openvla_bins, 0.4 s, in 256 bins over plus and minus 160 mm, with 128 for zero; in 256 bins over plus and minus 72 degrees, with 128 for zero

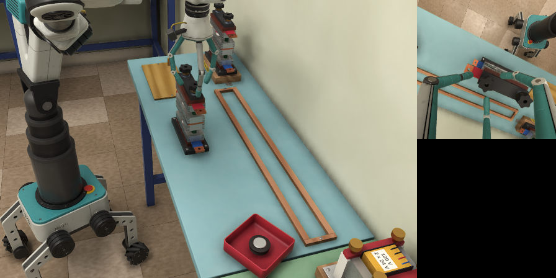R -36 -148 1184, -4 79 62, -22 -61 76, 69, tips 0 -41 199, 34 22 199, -35 21 199. Camera 828, 4 -79 -61

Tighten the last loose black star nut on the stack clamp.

129 121 123 128 128 128 103 128 128 128 128 128 128 128 128 128
